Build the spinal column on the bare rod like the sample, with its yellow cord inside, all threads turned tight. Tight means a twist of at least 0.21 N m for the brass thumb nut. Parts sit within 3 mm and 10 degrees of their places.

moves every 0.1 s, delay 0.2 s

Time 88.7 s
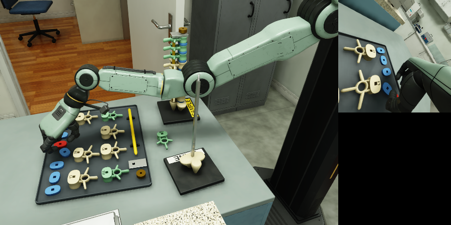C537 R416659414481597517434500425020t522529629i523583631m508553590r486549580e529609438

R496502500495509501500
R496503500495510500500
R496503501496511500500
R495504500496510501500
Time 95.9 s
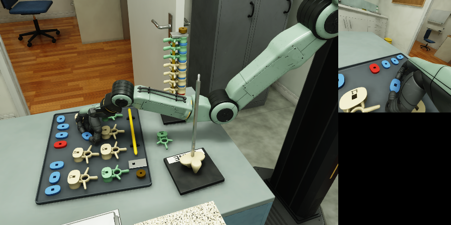C537 R430670435476594476430500571023t522527629i522585630m508553587r486549578e552637439

R500496500m500500496r500500497
R500492500m500500496r500500497
R500489500t500503499i500496499m500500496r500501497
R501487500
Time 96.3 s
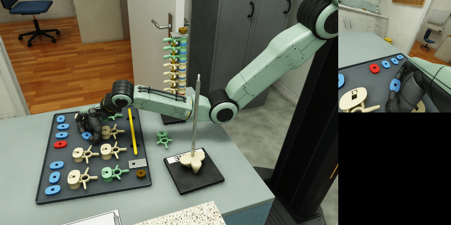C537 R430669435476594476430500571022t523527629i523585630m508553583r486549574e552637439

R500484500m500501497r500501498
R500483500
R500490500r500501498
R500497500
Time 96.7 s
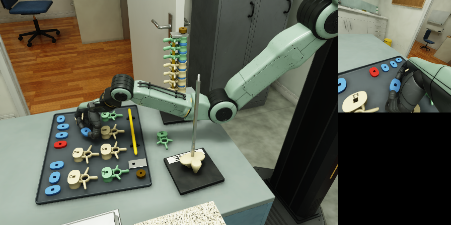C537 R430662435475594476430500571022t523527629i522585630m508553578r486550571e550636439

hold
hold
hold
R500498500
R500494500e500494500
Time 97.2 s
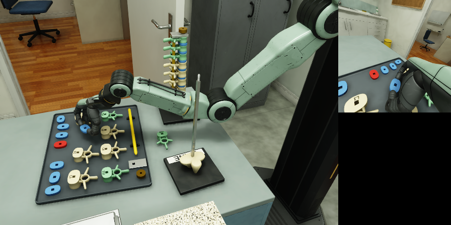C537 R430661435476594476430500571023t523527629i522585630m508554578r486551569e550636439

R500489500e500488500
R500485500e500484500
R500482500e500482500
R500478500e500480500
